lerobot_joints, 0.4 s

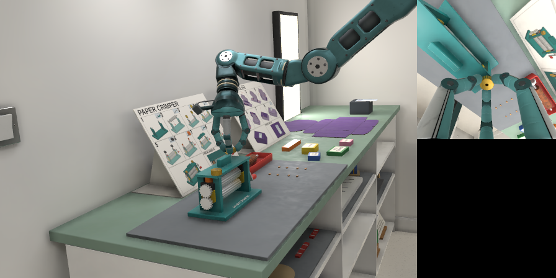R joints 23 43 59 41 -109 86, 569 -134 1008, 0 0 -100, -13 -99 0, 22, tips 0 -18 152, 17 10 152, -17 10 152. Torso joints 812. Base. Camera 560 1089 1277, 6 -98 -19, -100 -4 -7
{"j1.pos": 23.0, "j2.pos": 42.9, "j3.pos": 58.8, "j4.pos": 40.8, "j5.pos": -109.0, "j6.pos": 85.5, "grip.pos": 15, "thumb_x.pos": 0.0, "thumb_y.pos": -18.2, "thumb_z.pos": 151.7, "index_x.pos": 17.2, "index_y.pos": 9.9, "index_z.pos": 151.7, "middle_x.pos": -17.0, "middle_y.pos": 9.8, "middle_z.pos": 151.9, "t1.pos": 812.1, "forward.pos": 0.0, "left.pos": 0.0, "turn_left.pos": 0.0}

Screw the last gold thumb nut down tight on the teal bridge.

{"j1.pos": 23.0, "j2.pos": 42.7, "j3.pos": 57.4, "j4.pos": 40.4, "j5.pos": -107.8, "j6.pos": 84.4, "grip.pos": 5, "thumb_x.pos": 0.0, "thumb_y.pos": -9.2, "thumb_z.pos": 148.7, "index_x.pos": 5.0, "index_y.pos": 2.4, "index_z.pos": 145.1, "middle_x.pos": -4.7, "middle_y.pos": 2.2, "middle_z.pos": 145.2, "t1.pos": 812.1, "forward.pos": 0.0, "left.pos": 0.0, "turn_left.pos": 0.0}
